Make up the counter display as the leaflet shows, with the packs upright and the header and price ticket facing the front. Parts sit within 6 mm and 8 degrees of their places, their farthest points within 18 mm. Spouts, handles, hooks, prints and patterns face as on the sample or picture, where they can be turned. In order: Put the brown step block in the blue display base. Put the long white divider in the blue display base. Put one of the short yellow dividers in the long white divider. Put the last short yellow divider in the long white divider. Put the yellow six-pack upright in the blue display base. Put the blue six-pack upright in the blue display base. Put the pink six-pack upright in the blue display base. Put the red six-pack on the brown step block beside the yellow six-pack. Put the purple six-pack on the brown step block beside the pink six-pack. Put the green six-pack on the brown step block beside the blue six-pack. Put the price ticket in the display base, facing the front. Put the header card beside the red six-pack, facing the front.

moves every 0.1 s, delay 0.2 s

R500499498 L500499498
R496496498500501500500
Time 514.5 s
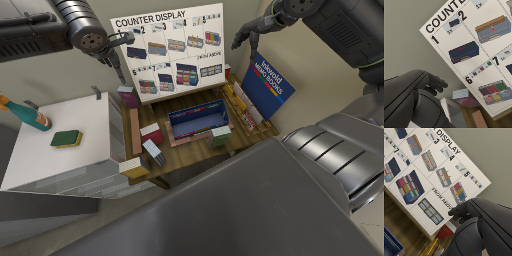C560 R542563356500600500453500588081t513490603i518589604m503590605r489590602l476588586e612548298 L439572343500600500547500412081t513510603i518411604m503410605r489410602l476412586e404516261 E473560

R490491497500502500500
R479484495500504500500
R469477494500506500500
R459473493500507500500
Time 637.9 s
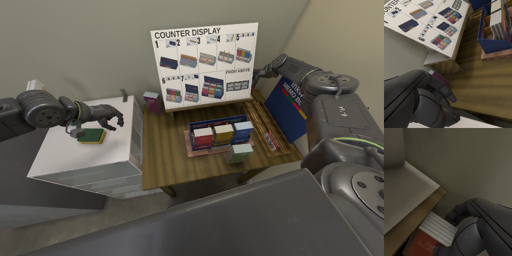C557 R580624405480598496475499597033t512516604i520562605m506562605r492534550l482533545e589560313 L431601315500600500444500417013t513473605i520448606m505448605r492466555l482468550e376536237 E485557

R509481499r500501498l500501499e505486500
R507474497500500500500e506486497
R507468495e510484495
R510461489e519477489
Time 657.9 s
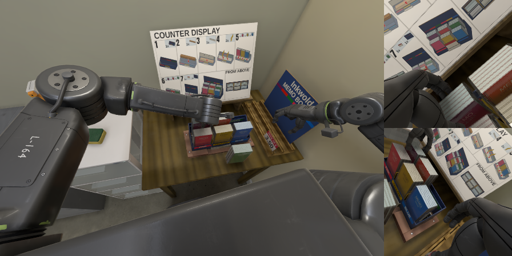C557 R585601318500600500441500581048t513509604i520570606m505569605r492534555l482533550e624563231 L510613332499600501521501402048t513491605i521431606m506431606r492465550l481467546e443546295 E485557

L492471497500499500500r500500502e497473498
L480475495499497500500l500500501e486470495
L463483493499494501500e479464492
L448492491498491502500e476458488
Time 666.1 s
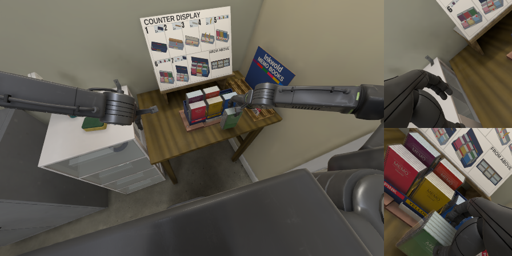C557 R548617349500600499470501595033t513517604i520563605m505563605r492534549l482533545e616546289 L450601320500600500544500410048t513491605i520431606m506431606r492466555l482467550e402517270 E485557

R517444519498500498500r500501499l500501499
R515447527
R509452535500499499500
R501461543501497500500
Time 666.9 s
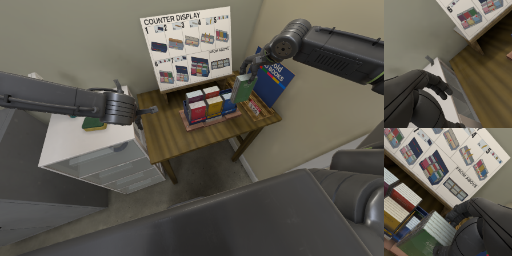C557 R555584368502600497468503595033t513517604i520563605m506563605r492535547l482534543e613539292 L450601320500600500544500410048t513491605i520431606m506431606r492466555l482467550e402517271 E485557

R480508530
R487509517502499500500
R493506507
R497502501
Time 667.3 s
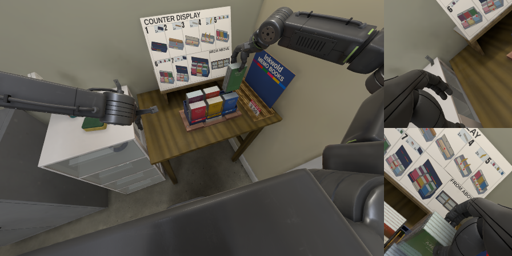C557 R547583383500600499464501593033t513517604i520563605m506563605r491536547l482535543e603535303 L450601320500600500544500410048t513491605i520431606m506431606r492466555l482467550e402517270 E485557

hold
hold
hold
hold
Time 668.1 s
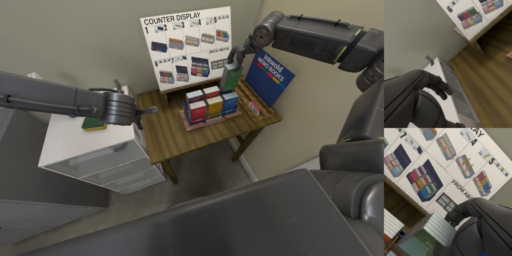C557 R545586385500600500464500593033t513517604i520563605m506563605r491536547l482535543e601535305 L450601320500600500544500410048t513491605i520431606m506431606r492466555l482467550e402517270 E485557

R499524497
R499526497
R499523498
R499518498
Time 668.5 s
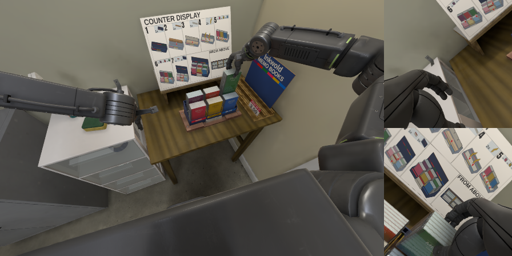C557 R545593385501600501464500593033t513517604i520563605m506563605r491536547l482535543e601537305 L450601320500600500544500410048t513491605i520431606m506431606r492466555l482467550e402517270 E485557

R499512500
R498508502
R498507502
R498507500
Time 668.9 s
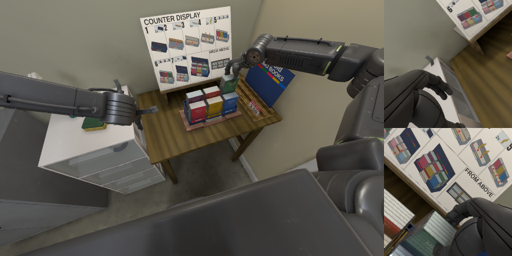C557 R545600385501600501464500593033t513517604i520563605m506563605r491536547l482535543e601540306 L450601320500600500544500410048t513491605i520431606m506431606r492466555l482467550e402517270 E485557

R498508498e496499503
R498508497e496501504
Re497501503
R498502498
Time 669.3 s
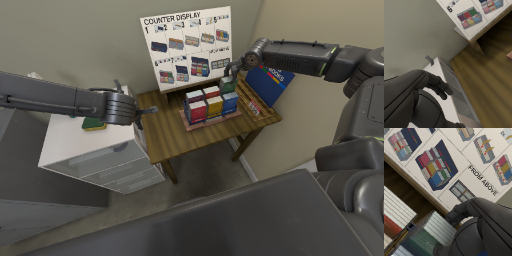C557 R545603386501600501464500593033t513517604i520563605m506563605r491536547l482535543e600541307 L450601320500600500544500410048t513491605i520431606m506431606r492466555l482467550e402516270 E485557

hold
hold
hold
R499504498
R500511498
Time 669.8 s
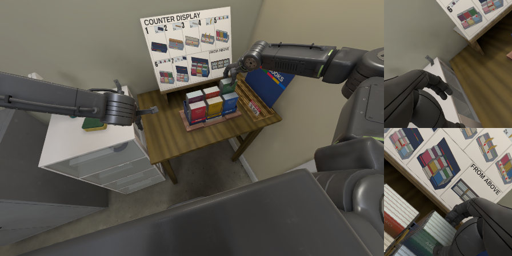C557 R544605386501600501464500593033t513517604i520563605m506563605r491536547l482535543e599541307 L450601320500600500544500410048t513491605i520431606m506431606r492466555l482467550e402517270 E485557

R500517498
R500518498
R499515498
R499511498
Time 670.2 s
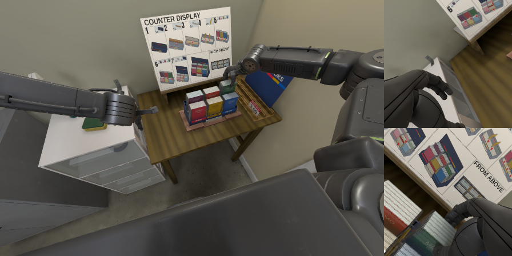C557 R545608385501600501464500593033t513517604i520563605m506563605r491536547l482535543e599543308 L450601320500600500544500410048t513491605i520431606m506431606r492466555l482467550e402517270 E485557

R499505498
hold
hold
hold
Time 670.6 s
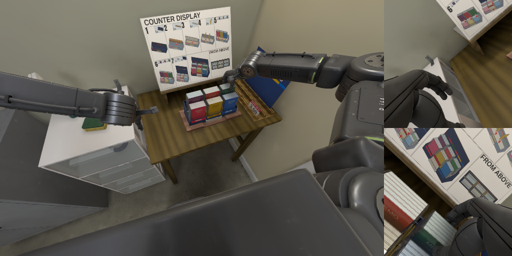C557 R544613385501600501464499593033t513517604i520563605m506563605r491536547l482535543e598544308 L450601320500600500544500410048t513491605i520431606m506431606r492466555l482467550e402517270 E485557

hold
R500501499t500508499i500497500m500496499
R500502499t500499500i500499500m500499500
R500500499i500501500m500501500
R500498498t500498500i500502500m500502500
Rt500498500i500502500m500502500
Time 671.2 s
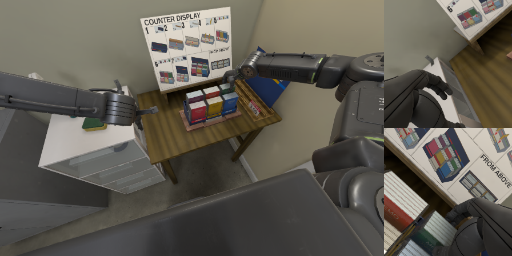C557 R545613386501600501464499593034t513516604i520564606m506563605r491536547l482535543e598545309 L450601320500600500544500410048t513491605i520431606m506431606r492466555l482467550e402517271 E485557

Rt500497500i500503500m500503500
Rt500495500i500505500m500505500r500500502l500499502
Ri500504500m500504500r500499503l501498503
Rt500497500i500502500r500498506l501498505
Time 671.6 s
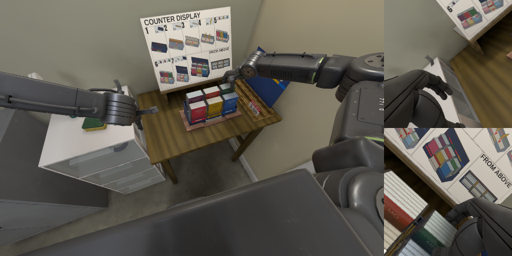C557 R545613385501600501464500593040t513514604i520566605m506566605r491536547l482535543e598545308 L450601320500600500544500410048t513491605i520431606m506431606r492466555l482467550e402517270 E485557

R499499499r500500504l500500503
R499494499r500500503l500500503
R499485499r500500502
R499477498
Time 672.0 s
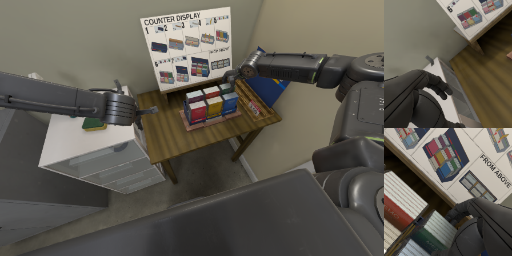C557 R545613385501600501464500593047t513510604i520570605m506570605r491534552l482533547e598545308 L450601320500600500544500410048t513491605i520431606m506431606r492466555l482467550e402517270 E485557

R499473498r500500502l501500501e501488498
R499477498
R499486499r500500501
R499493499
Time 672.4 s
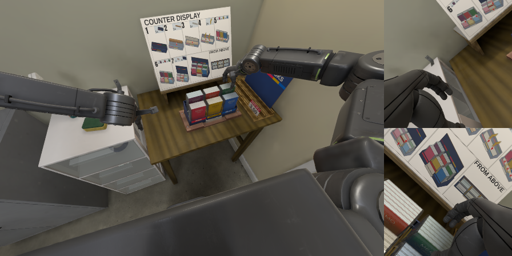C557 R544607385501600501464499593048t513509604i520570605m506570605r491534554l482533549e599542307 L450601320500600500544500410048t513491605i520431606m506431606r492466555l482467550e402517270 E485557

hold
hold
hold
R505499497501504500500t500505500i500495500m500495500
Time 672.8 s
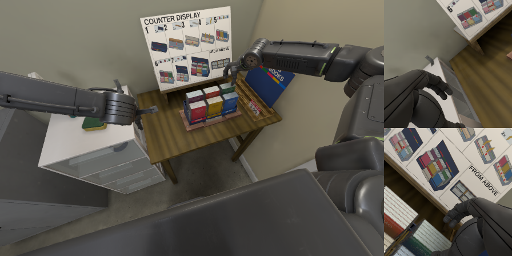C557 R544603385501600501464500593048t513509604i520570605m506570605r491534555l482533550e599540307 L450601320500600500544500410048t513491605i520431606m506431606r492466555l482467550e402516270 E485557

R510498495501508501500
R518497493502514502500t500505500i500495500m500495500
R523497491503519502500t500501500i499499500m500499500
R527497490503522503500t500505499i499497499m500497499
R528499489503524503500t500501500i500498500m500498500
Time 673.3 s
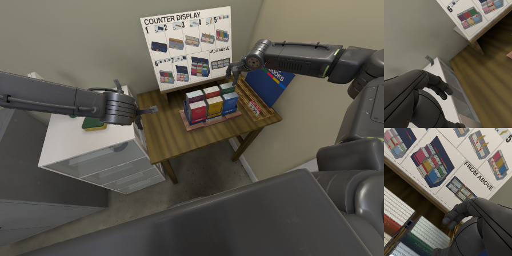C557 R547603384500600502472498596039t513514604i520565606m506565605r491534555l482533550e602540305 L450601320500600500544500410048t513491605i520431606m506431606r492466555l482467550e402516270 E485557

R529500489503524503500t500503500i500498500m500498500
R529502489503524503500t500508499i500495500m500495499r500500499l500500499
R528504489503524503500t500502500i500499500m500499500r500499500l500500501
R528506489503524502500t500498500i500501500l500500501
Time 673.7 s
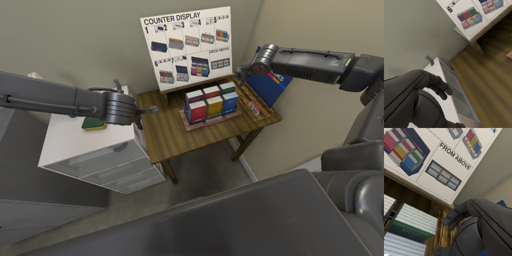C557 R557602382497600506499494600034t513516604i520562605m506563605r491534555l482533550e607542300 L450601320500600500544500410048t513491605i520431606m506431606r492466555l482467550e402517270 E485557

R527508489503524502500r500500501
R526510489504524503500
R525511490504524503500e504502494
R524513490504524503500
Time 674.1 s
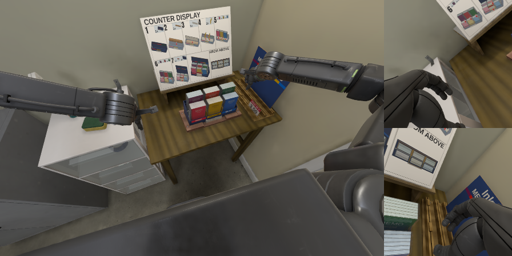C557 R567604379496599510528491596031t513518604i520562605m506561605r491533555l482533550e611544296 L450601320500600500544500410048t513491605i520431606m506431606r492466555l482467550e402517270 E485557

R522514491504523503500
R521516491504523503500
R520517492504524503500
R518519492504524503500
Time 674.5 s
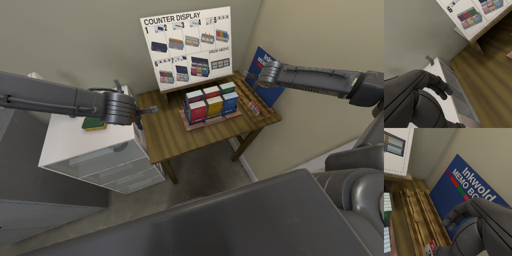C557 R576609376495599516554489583032t513517604i520562605m506561605r491534556l482533550e613546294 L450601320500600500544500410048t513491605i520431606m506431606r492466555l482467550e402517270 E485557

R516520493504524503500
R514522494504523504500
R513523496504523504500
R510523496504522503500
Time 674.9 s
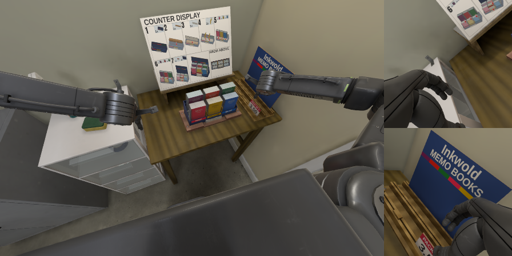C557 R583616374497598522576488564032t513517604i520562605m506561605r491534556l482533550e612548295 L450601320500600500544500410048t513491605i520431606m506431606r492466555l482467550e402517270 E485557

R506520498503519502500e487506515
R503516498502515502500e487504515
R501509499502509501500
hold
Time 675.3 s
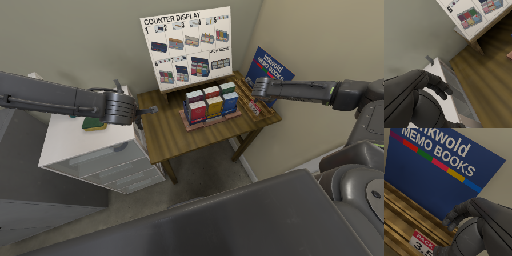C557 R587624373499596527590490541032t513517604i520562605m506561605r491534556l482533550e609551299 L450601320500600500544500410048t513491605i520431606m506431606r492466555l482467550e402517270 E485557

hold
hold
hold
hold
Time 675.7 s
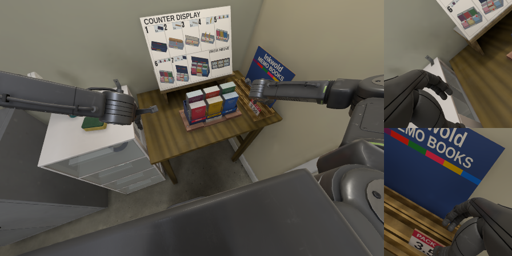C557 R587626373500596529594490534032t513517604i520562605m506561605r491534556l482533550e607551301 L450601320500600500544500410048t513491605i520431606m506431606r492466555l482467550e402516270 E485557

R499507500t500504500i500495500m500495500
R498515501
R498520502t500504500i500495500m500495500
R498520502t500503500i500495500m500495500
R499514501t500503500i500495500m500495500
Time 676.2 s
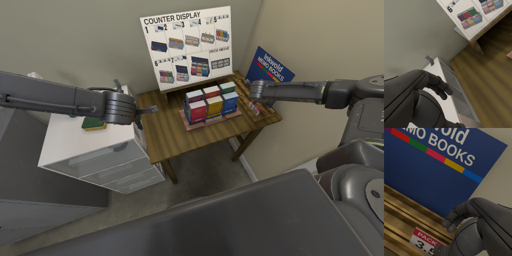C557 R587628374500596529594490534026t513519604i520559605m506558605r491534556l482533550e606552302 L450601320500600500544500410048t513491605i520431606m506431606r492466555l482467550e402516270 E485557

Rt500503500i500495500m500495500
Rt500503500i500495500m500495500
Rt500503500i500495500m500495500
Rt500504500i500495500m500495500
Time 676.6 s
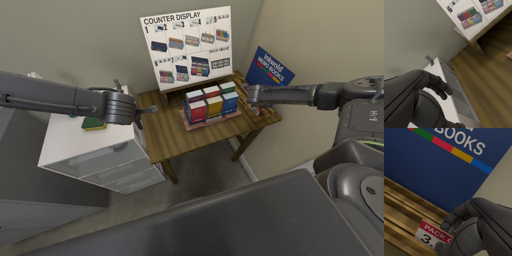C557 R587634375500596528594490534017t513523604i520553605m506552605r491534556l482533550e604554303 L450601320500600500544500410048t513491605i520431606m506431606r492466555l482467550e402516270 E485557

Ri500494500m500495500
Rt500504500i500494500m500494500
Rt499504501i500495500
Rt499504500
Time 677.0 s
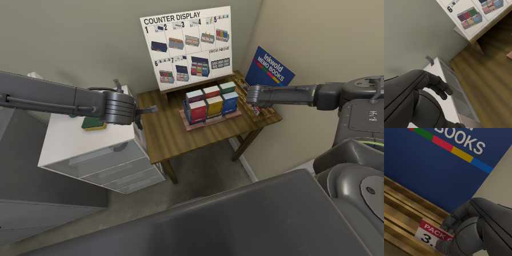C557 R587634375500596528593490534007t513527604i520547606m506546606r491534556l482533550e604554303 L450601320500600500544500410048t513491605i520431606m506431606r492466555l482467550e402516270 E485557

Rt500502500i500498499
Rt501513495i498493497m499492496r500500499l500500499
Rt503525488i496488494m498487492r500500497l500500498
Rt505534481i495485492m497484489l501500498
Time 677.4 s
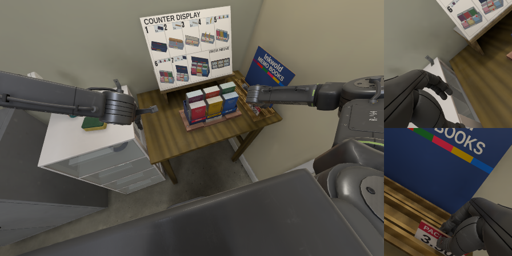C557 R587634375500596528593490534001t513529605i520542606m506543606r491534556l482533550e604554303 L450601320500600500544500410048t513491605i520431606m506431606r492466555l482467550e402516270 E485557

Rt505534481i495487493l501500498
Rr500500499l501499497
hold
Rt505532482i495485492
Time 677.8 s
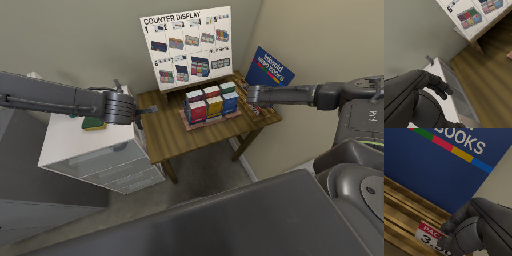C557 R587634375500596528594490534000t513531604i520540605m506540605r491534553l482533548e604554303 L450601320500600500544500410048t513491605i520431606m506431606r492466555l482467550e402516270 E485557

hold
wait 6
R499490499
R499480498
R499473498500499499500
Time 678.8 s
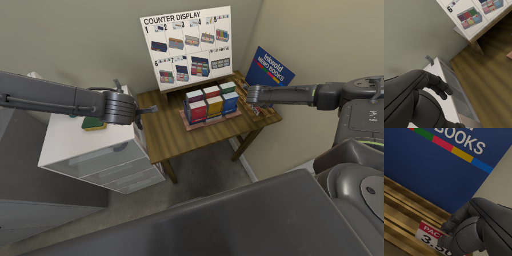C557 R587634375500596528593490534000t513531604i520540605m506541605r492534552l483532546e604554303 L450601320500600500544500410048t513491605i520431606m506431606r492466555l482467550e402516270 E485557

R498471497501496499500
R496471494503490498500
R492470490505484497500
R488472486507481497500e520491476
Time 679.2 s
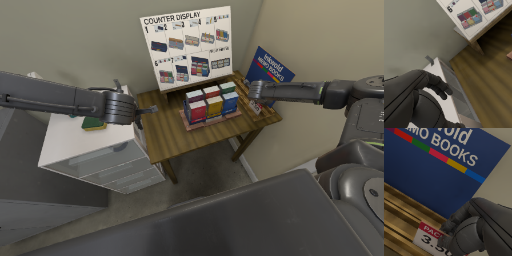C557 R587627374500596529593489535000t513531604i520541605m506541605r492534552l483532546e606552301 L450601320500600500544500410048t513491605i520431606m506431606r492466555l482467550e402516270 E485557

R485473483507479497500
R482476481507479497500
R480479480507478496500
R478481480507478496500
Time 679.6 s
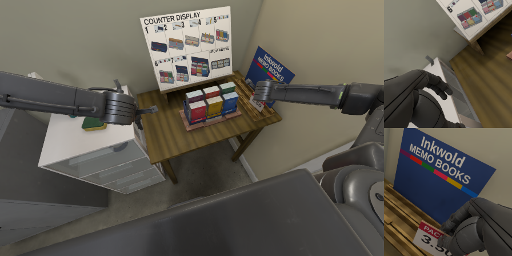C557 R583618371497594535583483553000t513531604i520540605m506541605r492534552l483532546e613549293 L450601320500600500544500410048t513491605i520431606m506431606r492466555l482467550e402517270 E485557

R476483480507478497500
R475485481507478497500
R473487481508478497500
R472490481508479497500
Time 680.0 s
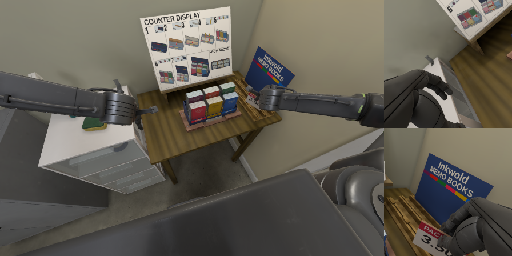C557 R576611364491591541566475571000t513531604i520541605m506541605r492534552l483532546e619549284 L450601320500600500544500410048t513491605i520431606m506431606r492466555l482467550e402517271 E485557

R470493482507479497500
R469496483507478497500
R468499484508478497500
R467502486508478498500
